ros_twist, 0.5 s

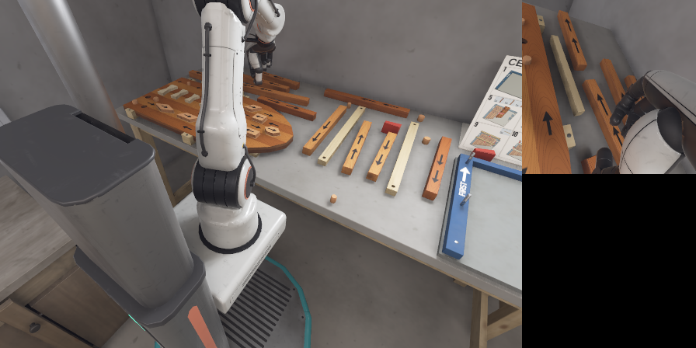R 622 299 956, 0 1 -100, 70 72 1, 23, tips 24 35 154, 24 98 156, 9 62 105, -14 57 93, -30 56 84. Base. Camera -234 -299 1409, 60 41 -69, 55 -83 -1

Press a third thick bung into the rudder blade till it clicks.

twist: {linear: {x: 0.026, y: -0.220, z: 0.000}, angular: {x: 0.00, y: -0.01, z: -0.14}}
gripper: {position: 0.023}
thumb: {thumb_x: 0.000, thumb_y: 0.000, thumb_z: 0.000}
index: {index_x: 0.000, index_y: 0.000, index_z: 0.000}
middle: {middle_x: 0.000, middle_y: 0.000, middle_z: 0.000}
ring: {ring_x: 0.000, ring_y: 0.000, ring_z: 0.000}
little: {little_x: 0.000, little_y: 0.000, little_z: 0.000}
cmd_vel: {linear: {x: 0.000, y: 0.000}, angular: {z: 0.000}}
